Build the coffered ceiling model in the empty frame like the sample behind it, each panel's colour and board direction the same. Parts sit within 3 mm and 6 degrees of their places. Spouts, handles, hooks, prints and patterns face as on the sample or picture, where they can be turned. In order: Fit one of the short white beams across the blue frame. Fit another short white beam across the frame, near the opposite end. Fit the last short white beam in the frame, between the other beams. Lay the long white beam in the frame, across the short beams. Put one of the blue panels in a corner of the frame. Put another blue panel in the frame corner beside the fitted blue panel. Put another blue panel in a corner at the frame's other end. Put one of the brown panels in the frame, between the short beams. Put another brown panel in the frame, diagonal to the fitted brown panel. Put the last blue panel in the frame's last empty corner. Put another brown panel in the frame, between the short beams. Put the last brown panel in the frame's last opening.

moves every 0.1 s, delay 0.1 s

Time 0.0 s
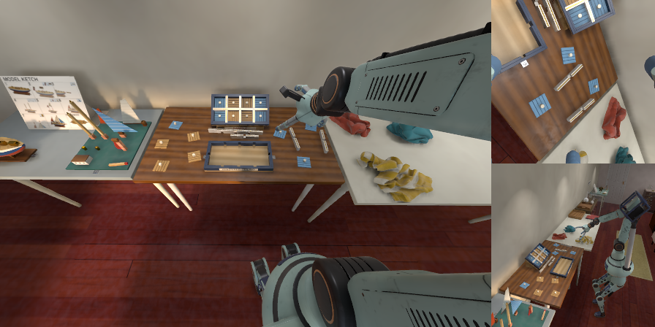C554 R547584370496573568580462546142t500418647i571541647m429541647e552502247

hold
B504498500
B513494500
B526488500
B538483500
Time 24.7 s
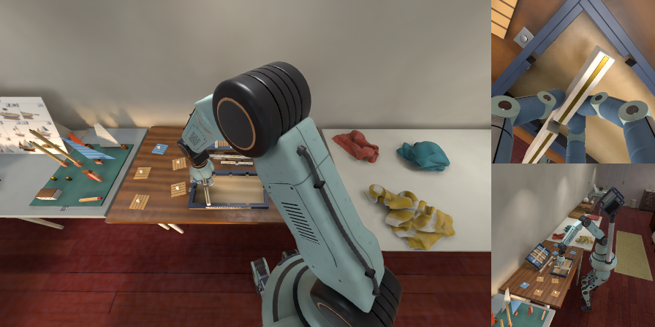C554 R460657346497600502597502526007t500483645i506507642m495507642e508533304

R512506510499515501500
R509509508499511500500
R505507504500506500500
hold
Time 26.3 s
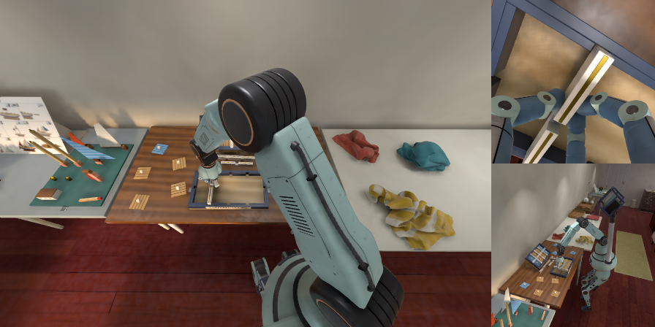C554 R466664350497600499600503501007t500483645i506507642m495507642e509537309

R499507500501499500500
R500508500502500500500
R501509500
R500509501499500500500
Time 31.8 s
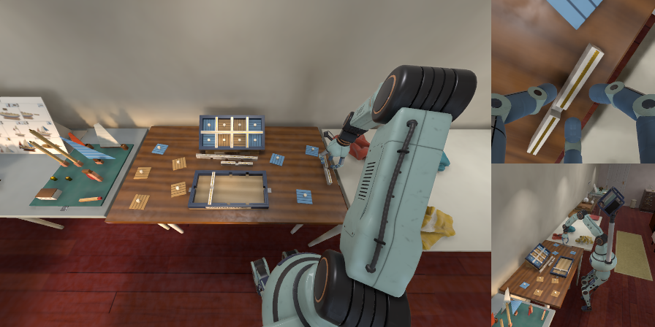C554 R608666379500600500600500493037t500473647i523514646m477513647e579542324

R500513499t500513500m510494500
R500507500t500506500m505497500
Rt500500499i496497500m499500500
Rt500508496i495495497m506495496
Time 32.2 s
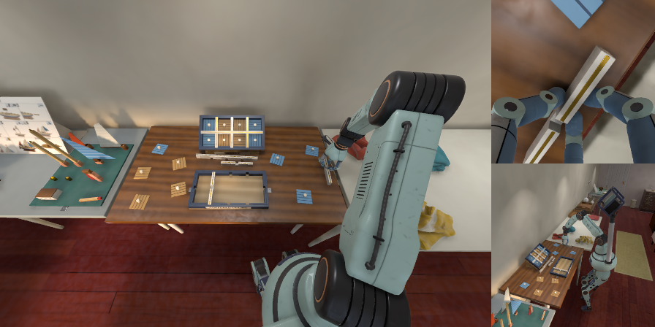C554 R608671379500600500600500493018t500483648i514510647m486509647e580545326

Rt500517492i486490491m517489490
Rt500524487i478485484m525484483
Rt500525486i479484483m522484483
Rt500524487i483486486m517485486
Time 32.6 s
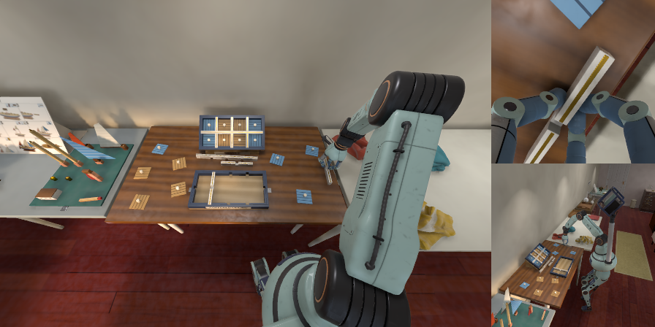C554 R608671379500600500600500493008t500484647i507508644m495508643e580545326

Rt500522488i484486487m515486488
Ri485487488
Rt500521489i486487489m514486489
R500498500t500520490i487487490m513487490
R500490500i487488490
R497481499t500519490i488488490m512487490
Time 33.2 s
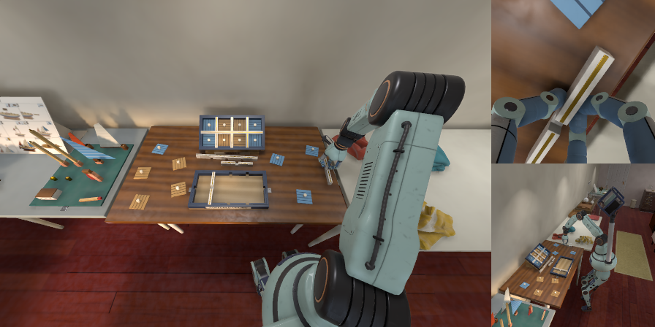C554 R608671379500600500600500493008t500485647i506509643m495509643e580544326

R486473496i488488491m511488491
R474470493500499501500t500518490i489489491
R462477490t500518491i490489492m510488492
R453487488500499501500
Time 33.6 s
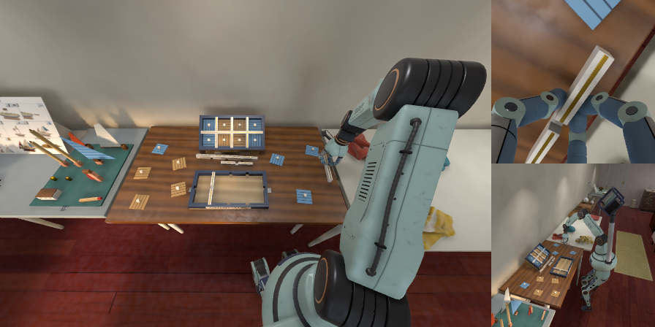C554 R602660377500600501600500494008t500485647i506509644m495509643e575536321

R449495487500499501500t500517491
R448499486500499502500m510489492
R448500485500499502500m509489492
R449500486
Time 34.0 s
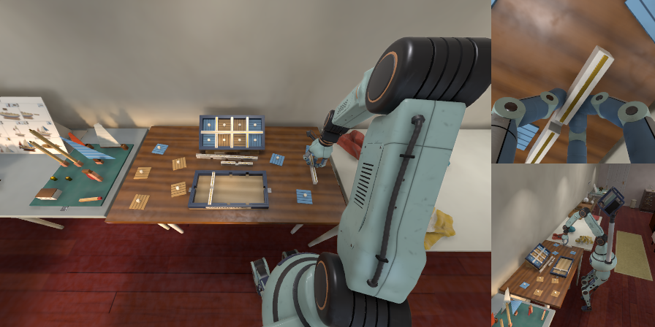C554 R581657371498600501600502495008t500485647i506509644m495509643e564528316

R448500486500499501500
R449499487500499502500
R448500486500499502500m510489492
R448500486500499502500
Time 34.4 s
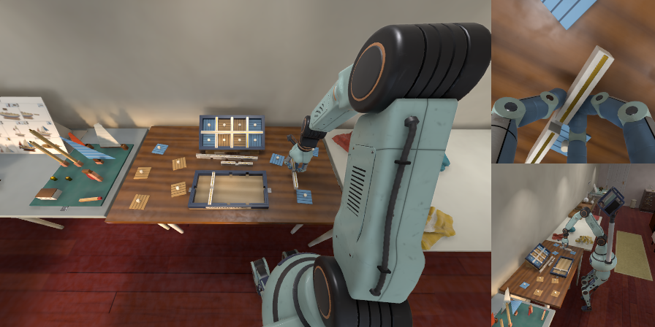C554 R558657365497600501600503497008t500485647i506509644m495509643e554524312

R448500486500498502500
R448499487
R448500486501499502500
R449500486501499502500
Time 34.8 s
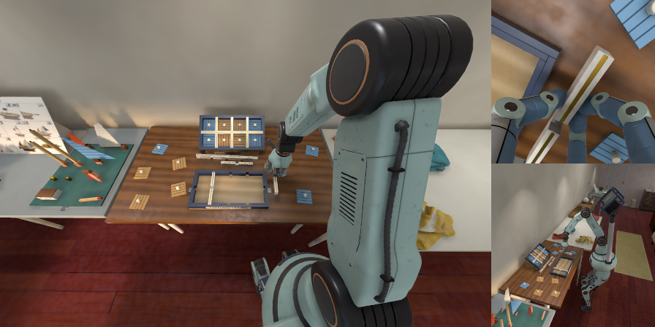C554 R534657359496600502600504499008t500485647i506509644m495509643e544522309

R451501486500499502500
R455502488500499502500
R465506492
R478509495500499501500
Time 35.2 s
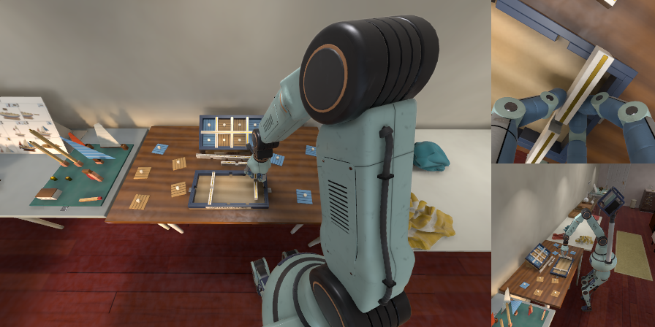C554 R513657353494600503600506500008t500485647i506509644m495509643e535522306

R491506497
R498502499
hold
hold
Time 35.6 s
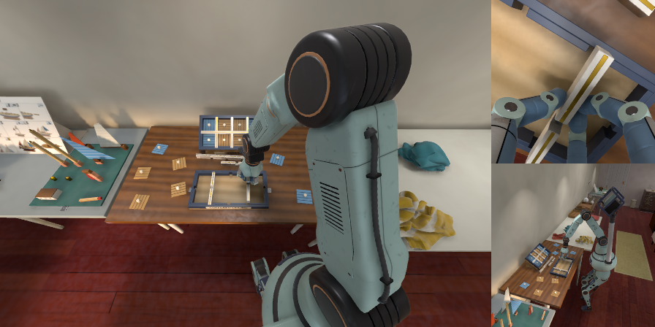C554 R507660351493600503600507501008t500485647i506509644m495509643e531524307

R500505500500500501500
R499510499500501501500
R498508498500502501500
R497504498500503501500
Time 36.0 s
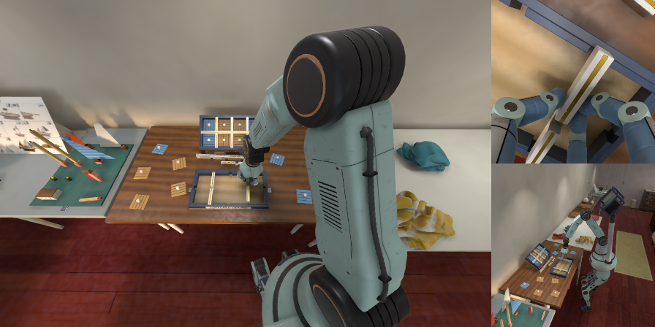C554 R506662351492600503600508501008t500485647i506509644m495509643e531525309

R498503497499502500500
R500504497498499500500
R503504499498499500500
R505503500498500500500
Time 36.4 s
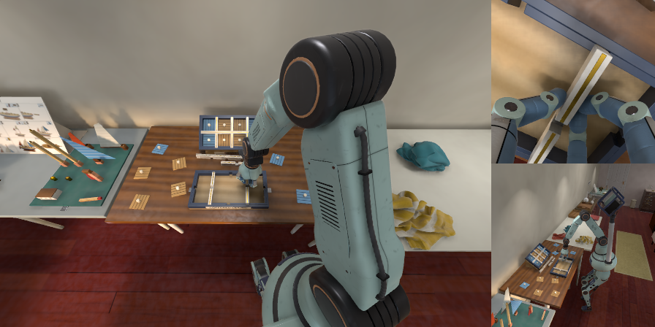C554 R506664350491600502600509499008t500485647i507508644m495509643e530526310

R501503500498500500500
R498504500499499500500t500519491i489490492m510489492
R499506501t500519490m511489491
R500507501502500500500i489489491
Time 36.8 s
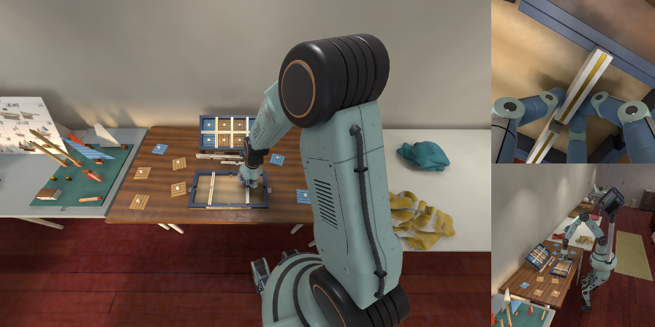C554 R506665350491600499600509499008t500484647i507508644m495508643e530527311

R500509500
R500509500500500500500i489489492
hold
Rm510488492
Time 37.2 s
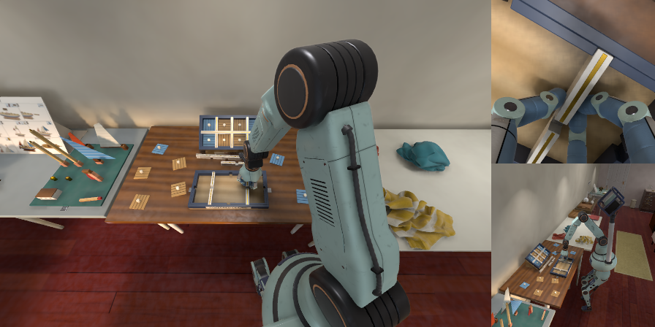C554 R506669350491600500600509499008t500484647i507508643m495508643e529530313

R500501500i489489491
hold
Rt500514493i491492494m508491494
R501501500t500505498i497497498m503497498
R502500500t500499500i501500500m499501500
Rt500497500i503502500m497502500
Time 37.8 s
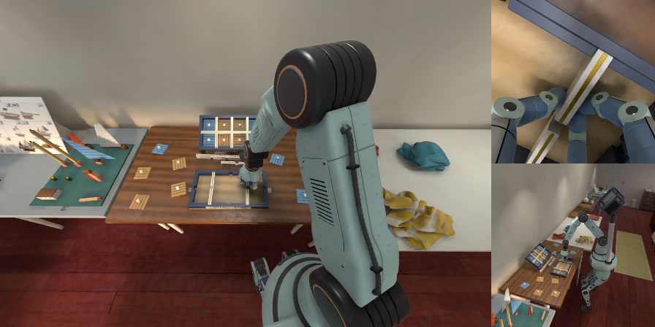C554 R506669350491600500600509499009t500483647i507508644m495509643e529530313

Rt500496499i504503500m496503500
R500500500t500491499i510504502m489504502
Ri511503503m488503503
Rt500496499i509502502m489502502
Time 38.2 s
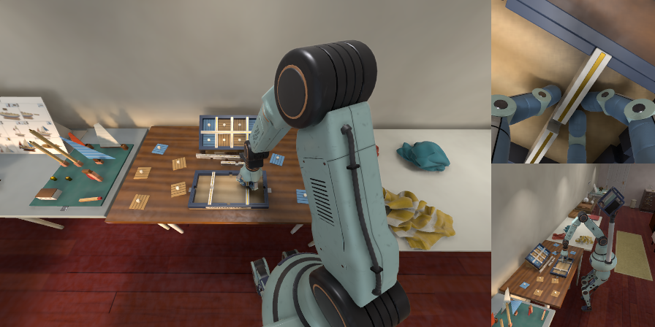C554 R507669350491600500600509499024t500476647i514512645m487512645e529530313

Ri506501501m493501501
R499494500t500501500
R499486500
R497480503500495499500
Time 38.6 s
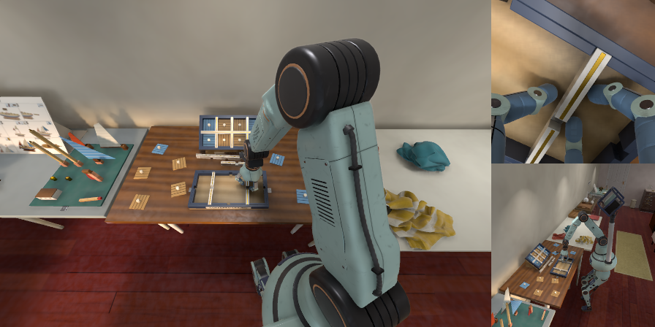C554 R506667350491600500600509499035t500474646i521513646m479513646e529529312

R494477508501489499500
R492480511502485499500
R492488512502483499500t500502500i499499500m501499500
R491494513502483499500t500503499i497497499m503498499
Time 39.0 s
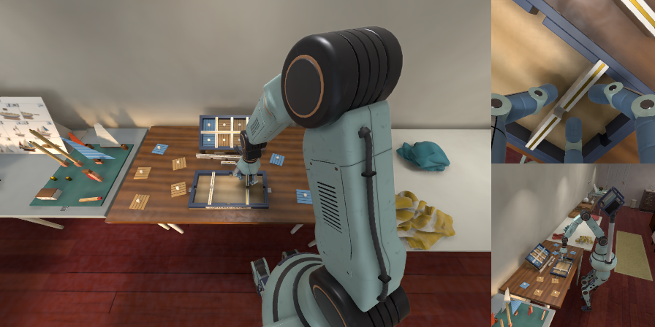C554 R504659354493600501598507517035t500474647i522513646m478513646e530525308

R491497513502483499500t500501500i500499500m500499500
R492498512502483499500t500503499i496498499m503497499
R492499512502483499500t500500501i500500501m499500501
R492499513503483498500t500503499i496498499m503498499
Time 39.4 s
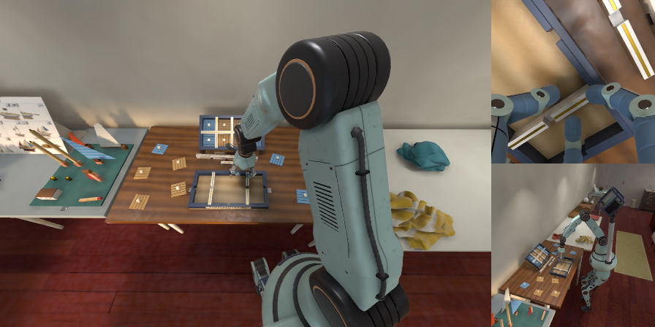C554 R500657359494600502591505542029t500477646i519511646m480511646e529526309

R491500513503482498500t500499501i501501501m499501501
R491500512502482499500t500499500
R492500512502483499500
R492500513502483498500
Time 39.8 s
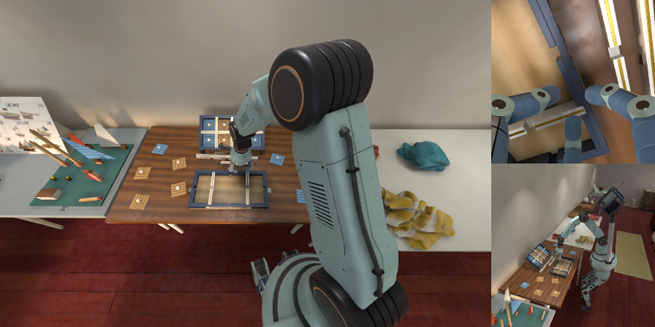C554 R496657365496600504576501565030t500477646i519511647m480512646e527529311

R492500513502483498500
R491500512502483498500
R491500513502483498500
R492501513502483498500
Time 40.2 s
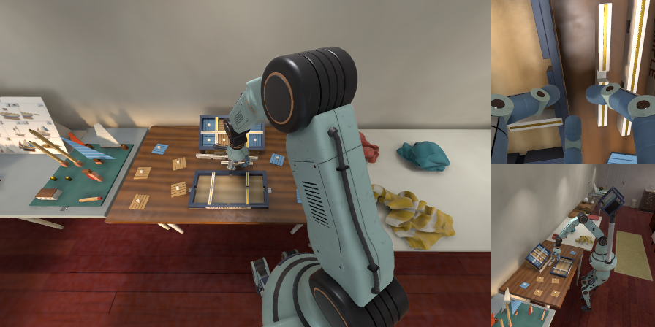C554 R493657371497600506556496583031t500476646i520512647m480512647e524532313

R492501512502483498500
R491501512502483498500
R491501512501483498500
R492502513501483498500
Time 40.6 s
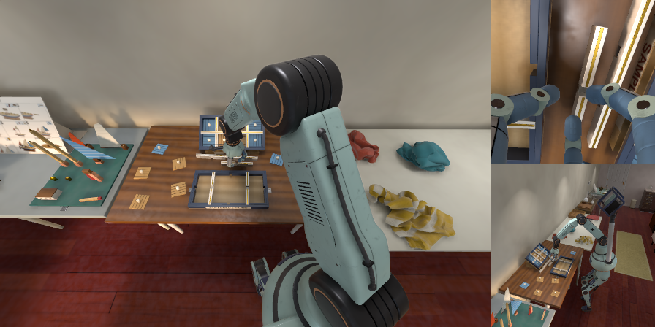C554 R489657376499600508533493594031t500476646i520512647m480512647e522535315

R492504513502483498500
R493507511501485498500
R494509509501487498500
R496508505501492499500
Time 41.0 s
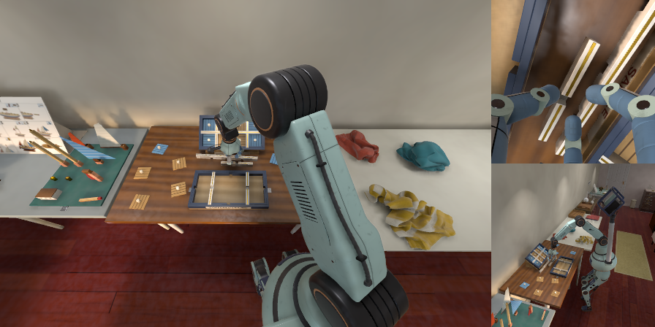C554 R486659381500600509509491599031t500476646i520512647m480512647e519540318

hold
R500500500
hold
hold
R501505500
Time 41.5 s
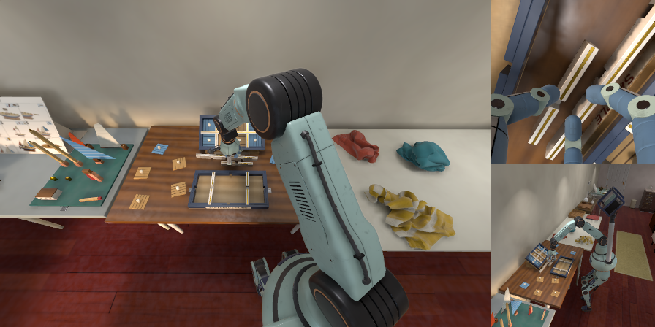C554 R485661382500600510504490599031t500476646i520512647m480512647e518542319

R502510500
R502514501
R502517501t500502500i497498500m502499500
R501517500t500511500i495497500m510494500
